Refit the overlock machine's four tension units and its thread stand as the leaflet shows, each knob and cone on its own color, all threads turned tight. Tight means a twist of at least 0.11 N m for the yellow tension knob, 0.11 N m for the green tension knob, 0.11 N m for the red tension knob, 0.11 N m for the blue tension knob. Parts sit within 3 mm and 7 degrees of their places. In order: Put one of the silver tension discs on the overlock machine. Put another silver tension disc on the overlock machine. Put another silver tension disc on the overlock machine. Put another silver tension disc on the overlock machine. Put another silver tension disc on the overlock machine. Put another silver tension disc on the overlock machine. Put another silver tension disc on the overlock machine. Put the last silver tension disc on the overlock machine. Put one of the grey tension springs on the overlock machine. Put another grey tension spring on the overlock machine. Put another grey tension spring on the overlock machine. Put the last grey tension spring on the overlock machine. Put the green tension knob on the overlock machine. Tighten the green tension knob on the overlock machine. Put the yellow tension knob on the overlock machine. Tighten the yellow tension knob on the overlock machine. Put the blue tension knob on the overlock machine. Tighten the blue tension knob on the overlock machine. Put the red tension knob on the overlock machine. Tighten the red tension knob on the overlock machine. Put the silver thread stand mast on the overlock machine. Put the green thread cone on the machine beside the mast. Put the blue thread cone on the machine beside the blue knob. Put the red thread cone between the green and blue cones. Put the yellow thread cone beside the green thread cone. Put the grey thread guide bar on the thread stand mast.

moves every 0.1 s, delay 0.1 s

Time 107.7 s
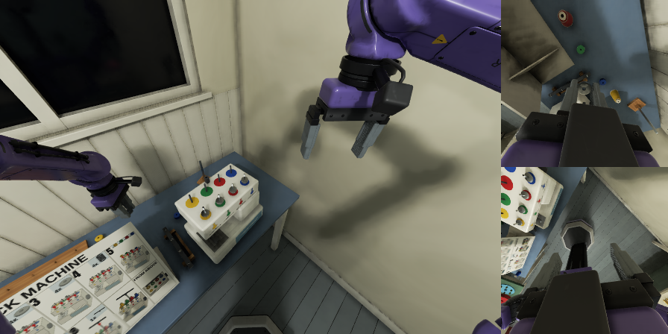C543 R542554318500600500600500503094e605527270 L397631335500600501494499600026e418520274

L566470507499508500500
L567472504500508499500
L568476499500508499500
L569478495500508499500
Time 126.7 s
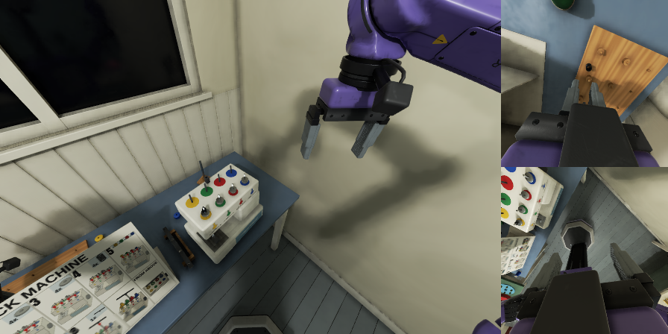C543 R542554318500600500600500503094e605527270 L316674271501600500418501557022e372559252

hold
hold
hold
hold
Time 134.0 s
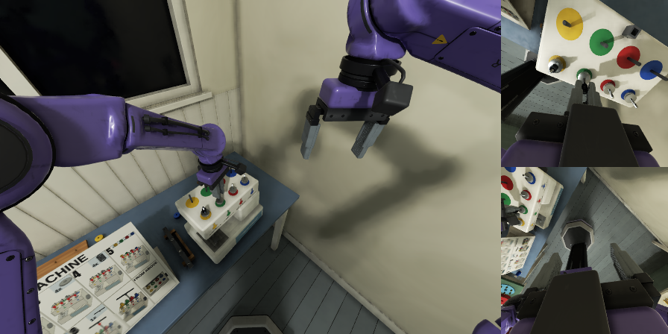C543 R542554318500600500600500503094e605527270 L474618341500600500543500590012e449518275

L500516500
L500509500
hold
hold
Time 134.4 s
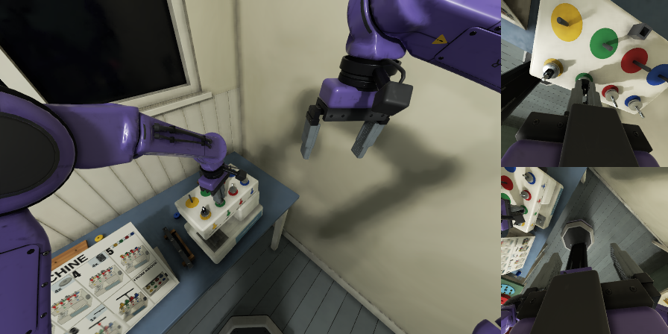C543 R542554318500600500600500503094e605527270 L474623341500600500543500590012e450519277

hold
L500500500500500500510
hold
hold
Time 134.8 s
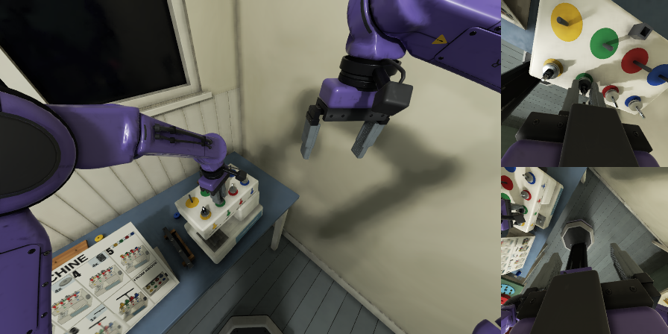C543 R542554318500600500600500503094e605527270 L474623341500600500543500590022e450519277

hold
L500492500
L500479500
L494470502500501500500e489491490
L482469505500503500500e482492492
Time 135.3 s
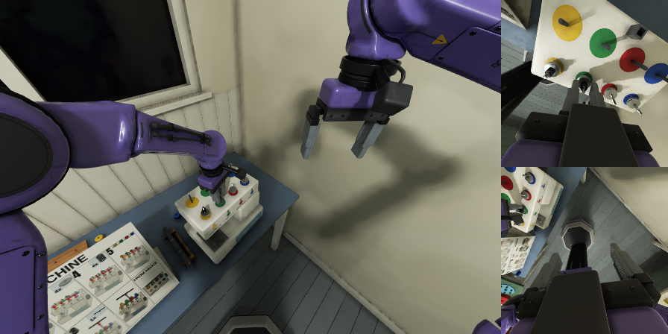C543 R542554318500600500600500503094e605527270 L474618341500600501543499590022e449518275

L464476510499506500500e473495497
L447484514499508500500e466499500
L435494515500510500500e461502503
L429502513500512501500e458505503
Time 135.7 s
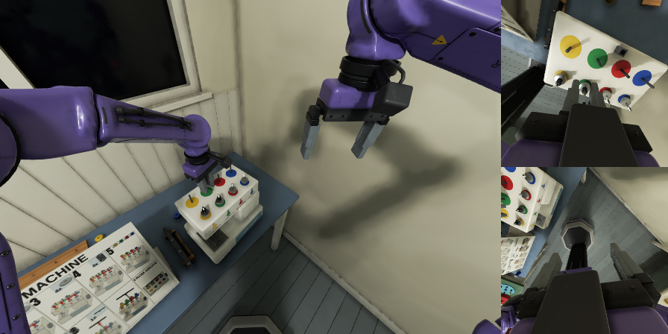C543 R542554318500600500600500503094e605527270 L459612345501600500551500586022e439517274

L428509508500513501500e457507503
L429515504500513501500
L430522499500512500500
L432527496500512500500
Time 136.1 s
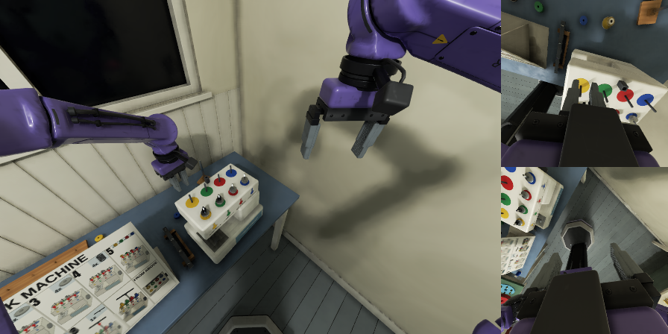C543 R542554318500600500600500503094e605527270 L436616347500600500563500578022e424519275

L433531492500512501500
L435532489500512501500
L437534486500512501500e460517496
L438535483500512500500
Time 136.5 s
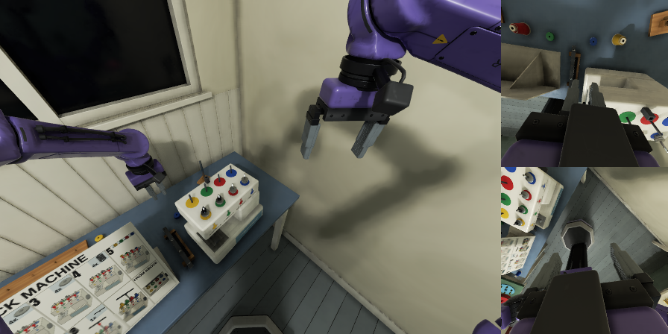C543 R542554318500600500600500503094e605527270 L414626344500600500573500568022e411524275

L439536480500512500500
L440537478501512500500
L442537475501512501500
L443537473500512501500e465522486
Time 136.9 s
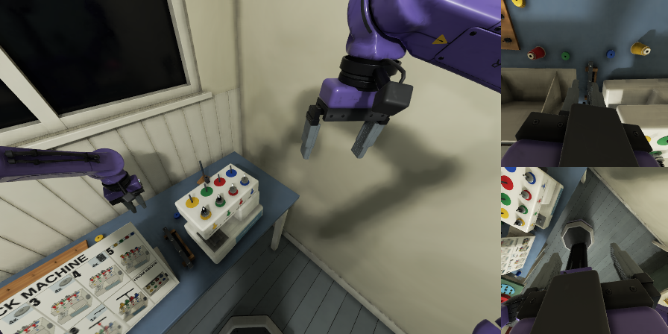C543 R542554318500600500600500503094e605527270 L394638337501600500582499557022e398531272

L444536470500512501500e465524483
L444536469500512501500e465526481
L445536467500512501500
L446535466500512500500
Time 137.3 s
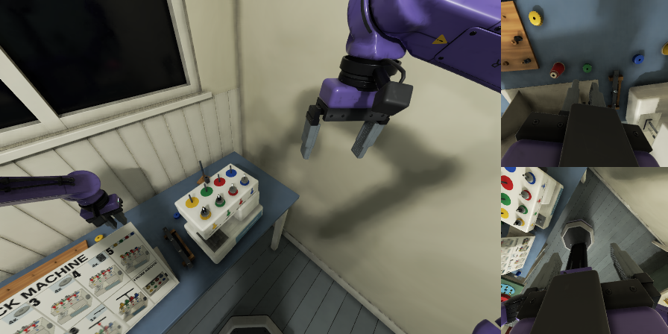C543 R542554318500600500600500503094e605527270 L375651327500600500589500545022e386540266

L446535465500512500500
L446534464500512500500
L447535463500512501500e475532475
L447535463500511501500e477534474
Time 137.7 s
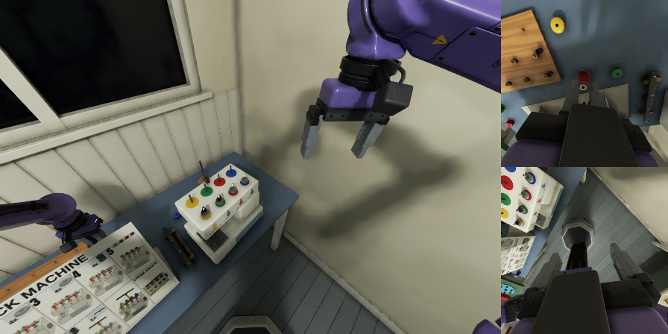C543 R542554318500600500600500503094e605527270 L357662315501600500595499532022e377550258

L452533466500510501500
L460529471500508501500
L473522480500506501500
L486512489
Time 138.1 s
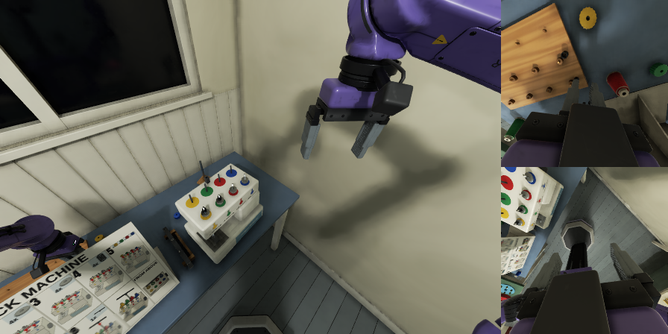C543 R542554318500600500600500503094e605527270 L343672305500600500597500522022e372560251

hold
L499500499
hold
hold
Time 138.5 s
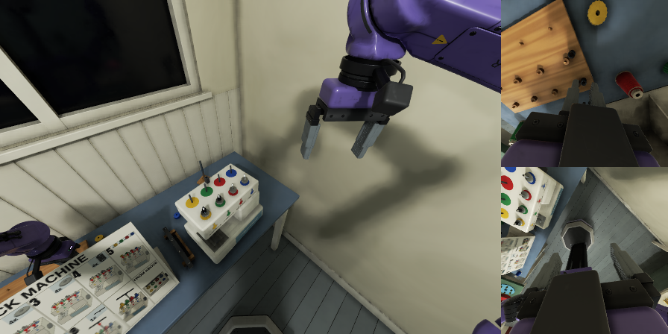C543 R542554318500600500600500503094e605527270 L342674304500600500598500521022e371561251

L500509500
L500517500500501500500
L500521500
L500519500
L500514500e497514498
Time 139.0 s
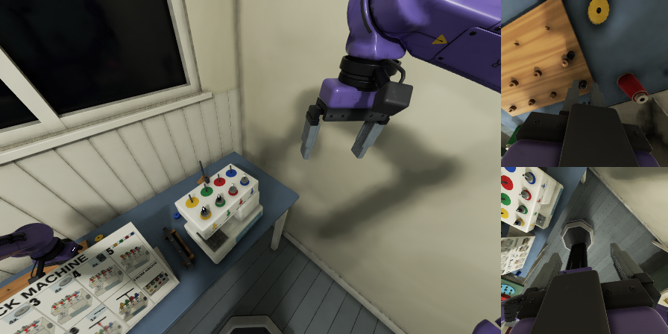C543 R542554318500600500600500503094e605527270 L342679304500600500598500520022e370566251

L500511499e498511498
hold
L500503500
hold
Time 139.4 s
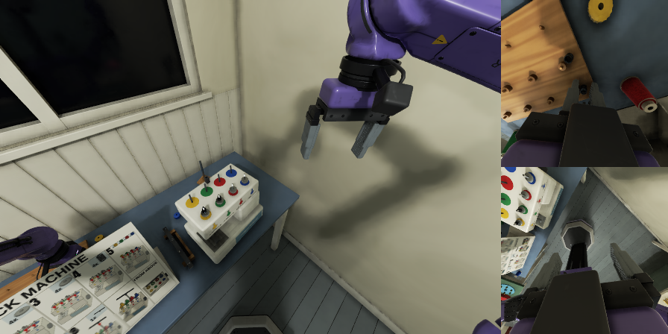C543 R542554318500600500600500503094e605527270 L342682304500600500598500520022e370568251

L500500501500500500478
hold
hold
hold
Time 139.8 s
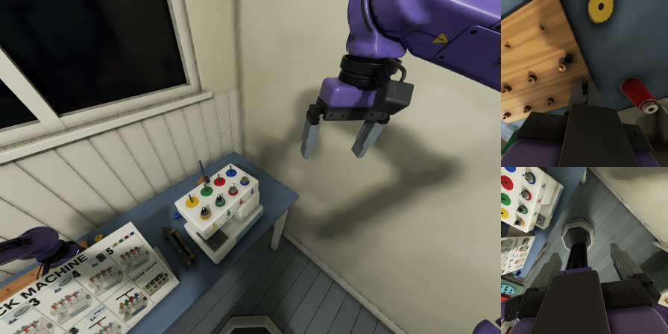C543 R542553318500600500600500503094e605527270 L342682304500600500598500520012e370568251

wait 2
L501487500
L503475502
L514464510
L527462519
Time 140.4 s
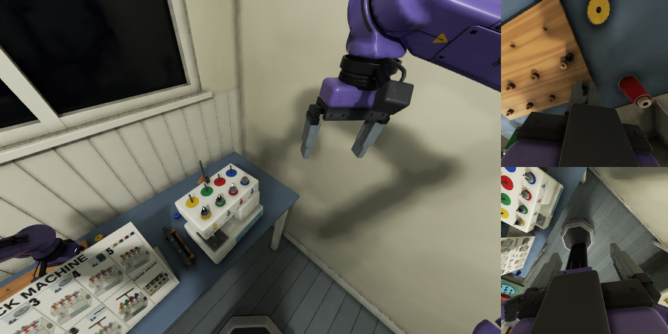C543 R542553318500600500600500503094e605527270 L343676305500600500598500520012e371563251

L540463528500501500500
L546464533e514469516
L550464535500502499500
L551465535500502499500
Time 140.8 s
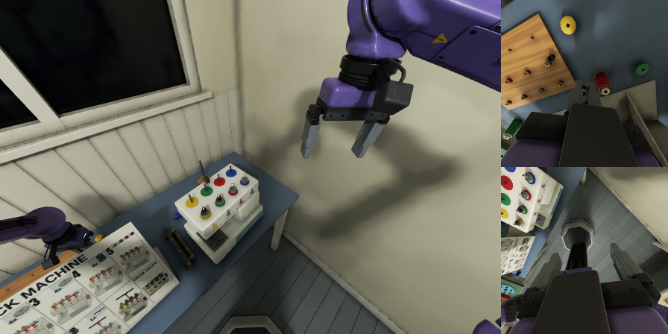C543 R542554318500600500600500503094e605527270 L356664315499600500598501519012e375552256

L552465534500502499500
L553466534500502499500
L555465533500502499500e522477519
L555465532e523479518
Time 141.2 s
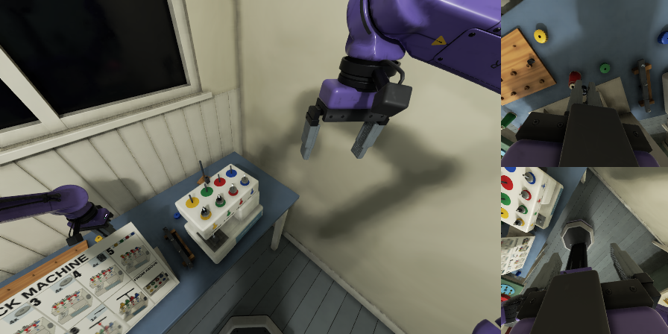C543 R542554318500600500600500503094e605527270 L374653326500600500599500517012e383543263

L555465530500502500500e524480517
L556465529500502500500e525480517
L557466527
L558466525500502499500
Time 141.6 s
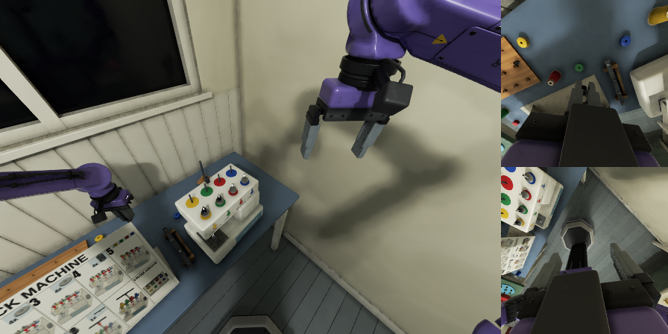C543 R542554318500600500600500503094e605527270 L392641336500600500599500515012e391536269

L559466523
L560465521500502499500
L560466519e530485512
L561467517500502500500e530486511
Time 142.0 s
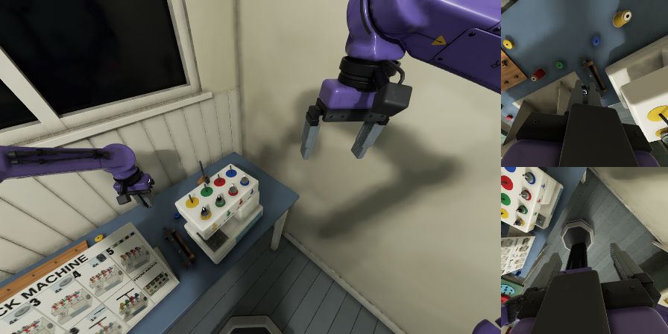C543 R542554318500600500600500503094e605527270 L412629344500600500599500513012e402530273

L562468514500502500500e530487510
L563468513500502500500e532487510
L564470511
L565472510500502499500
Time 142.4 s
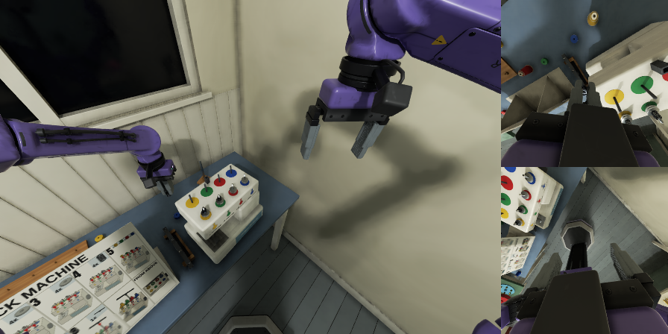C543 R542554318500600500600500503094e605527270 L433619349499600500599500511012e412525277

L567476509
L568478509
L569483509500501500500
L569488509500502500500e539504515
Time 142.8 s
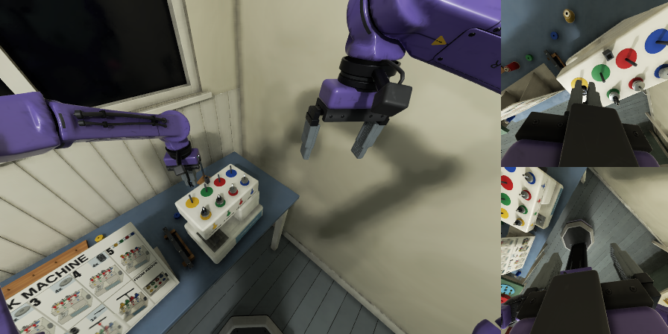C543 R542554318500600500600500503094e605527270 L455611352500600500600500510012e426523280

L570494509
L569500509500502499500
L559506508
L546510506
